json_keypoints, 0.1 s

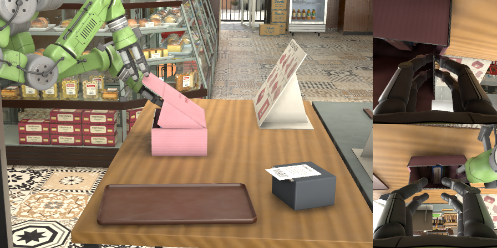R 415 -10 232, 40 0 -91, 0 100 0, 26, tips 19 -21 147, 18 21 146, -18 21 146, -18 -22 147. L 492 116 116, 82 0 -57, -5 100 -7, 0, tips 18 4 146, 18 -8 146, -18 -7 146, -18 5 145. Base. Camera 541 -1813 571, 1 96 -27, 100 -1 0
{"right": {"points": [366.8, -9.9, 342.0, 415.1, -33.1, 232.2, 415.3, 13.1, 232.3], "thumb": [18.8, -21.0, 146.7], "index": [18.4, 21.3, 146.2], "middle": [-18.4, 20.5, 146.4], "ring": [-18.4, -21.6, 146.8]}, "left": {"points": [393.6, 116.1, 185.3, 491.3, 125.9, 115.6, 492.2, 105.9, 117.0], "thumb": [18.3, 4.1, 145.9], "index": [18.4, -7.6, 145.8], "middle": [-18.4, -6.5, 146.0], "ring": [-18.4, 5.3, 145.3]}, "base": [0.0, 0.0, 0.000]}

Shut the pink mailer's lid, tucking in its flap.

{"right": {"points": [367.1, -9.9, 339.9, 415.5, -33.1, 230.1, 415.6, 13.3, 230.2], "thumb": [18.9, -20.8, 146.7], "index": [18.4, 21.4, 146.1], "middle": [-18.4, 21.6, 145.6], "ring": [-18.4, -21.5, 146.8]}, "left": {"points": [393.6, 115.9, 184.7, 491.6, 126.1, 115.4, 492.6, 105.6, 116.9], "thumb": [18.0, -25.9, 124.9], "index": [18.4, 35.4, 111.3], "middle": [-18.4, 35.5, 112.0], "ring": [-18.4, -33.1, 115.2]}, "base": [0.0, 0.1, 0.000]}
